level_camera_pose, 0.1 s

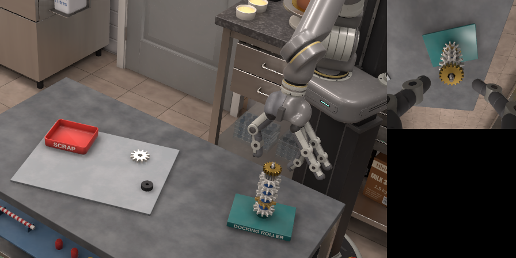R 296 939 1253, -8 99 -15, 88 0 -48, 67, tips 0 -46 176, 30 125 157, 0 44 178, -30 124 157. Camera 1154, 6 57 82, 100 -10 0
R574735563492599485588500452067t500500500i500500500m500500500r500500500

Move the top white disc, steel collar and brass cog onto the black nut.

R574737563492599485588500452067i500499500r500499500
